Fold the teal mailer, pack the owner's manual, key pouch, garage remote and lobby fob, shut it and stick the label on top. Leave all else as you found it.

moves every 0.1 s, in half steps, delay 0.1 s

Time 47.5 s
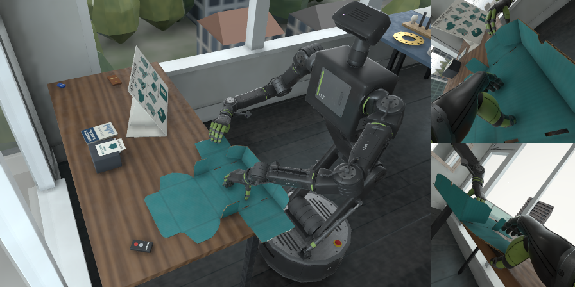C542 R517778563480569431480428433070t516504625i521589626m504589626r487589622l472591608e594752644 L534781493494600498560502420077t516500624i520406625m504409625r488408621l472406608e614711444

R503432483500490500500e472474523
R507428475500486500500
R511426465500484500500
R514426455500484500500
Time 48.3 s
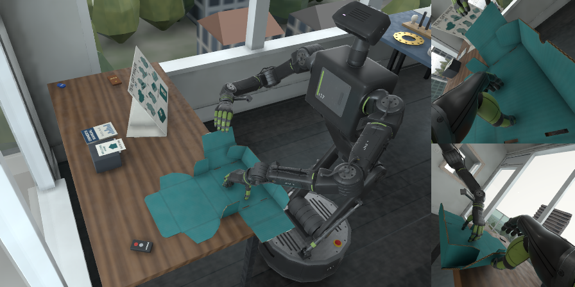C542 R523750548494570429494429430071t514503624i521589626m504589626r487589622l472591608e579743649 L534781493494600498560502420077t516500624i520406625m504409625r488408621l472406608e614711444

R540470426500482500500t501503500e456496470
R542480425500482500500
R542490422500486500500
R537500431500490500500t501503500
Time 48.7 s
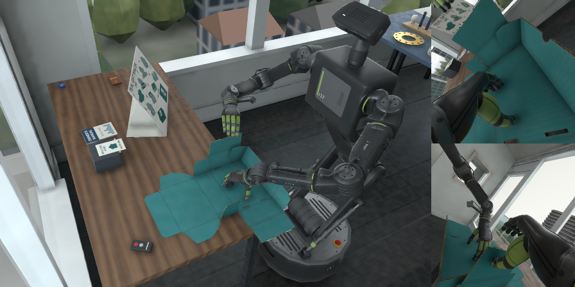C542 R532745533503571429503429430070t514504624i521589626m504589626r487589622l472591608e570742643 L534781493494600498560502420077t516500624i520406625m504409625r488408621l472406608e614711444

R506500491500500500500
R471500556500510500500
R455506587499516498500
R452518590497518500500
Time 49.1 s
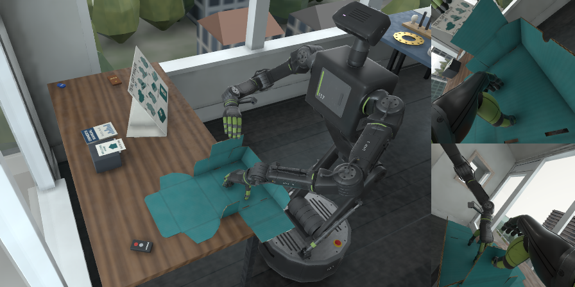C542 R531745535501571429502429429068t515506624i521589626m504589626r487589622l472591608e570742642 L534781493494600498559502420077t516499624i520406625m504409625r488408621l472406608e614711444

R454524583498518501500
R458520578500518500500t501500500e534490537
R463486572500512500500t500499500
R468458561500506500500t500498500
